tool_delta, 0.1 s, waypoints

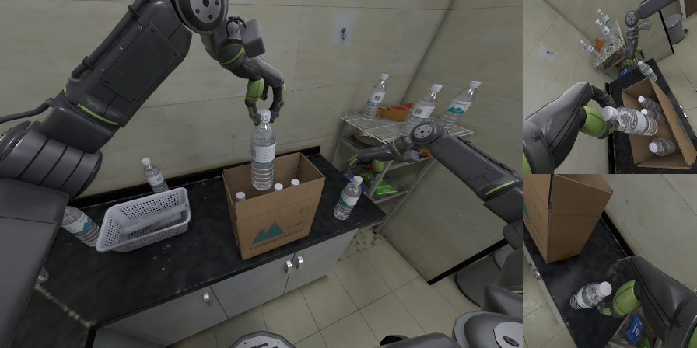R 364 428 481, -2 100 -2, -78 0 63, 52, tips 15 13 124, 24 80 125, 6 80 125, -10 40 66, -21 40 59. L 5 163 387, -3 99 14, -81 6 -58, 20, tips 15 -29 124, 24 -63 125, 7 -65 125, -10 -43 56, -22 -42 51. Base. Head -12 41. Camera 1444, 0 65 76, 100 0 0

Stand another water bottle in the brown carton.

R500498529502498501499t500500499i500500500m500500500r500500500l500500500 L507506622500500500485t502479493i498509497m499514493r500500500l501500501 B500500500 E503501
